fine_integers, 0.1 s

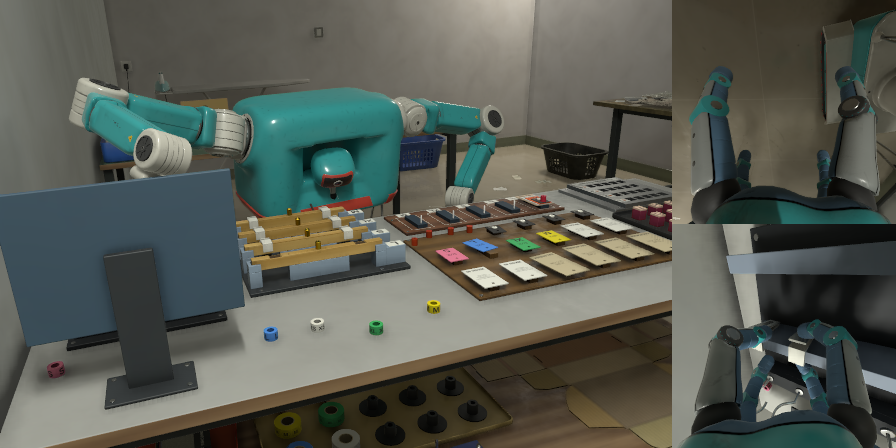R 438 -597 882, -9 -46 -88, 82 47 -33, 42, tips 0 -26 123, 29 0 124, 0 29 124, -26 0 123. L 147 398 545, 0 0 -100, 55 -83 0, 126, tips 0 73 123, 73 0 123, 0 -73 123, -73 0 123. Base. Camera 1358 -677 1241, -83 45 -33, 49 87 -4
43825,-59680,88170,13768,25694,-6962,4192,0,-2634,12270,2861,0,12357,0,2898,12372,-2587,0,12252,14695,39850,54477,-30055,-9085,63,12610,0,7270,12313,7279,0,12309,0,-7279,12309,-7280,0,12308,0,0,0

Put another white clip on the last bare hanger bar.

43823,-59679,88168,13769,25694,-6962,4033,0,-2703,12287,2814,0,12328,0,2667,12337,-2748,0,12285,14713,39852,54468,-30055,-9085,69,12610,0,7274,12311,7282,0,12307,0,-7282,12307,-7281,0,12307,-4,-2,0
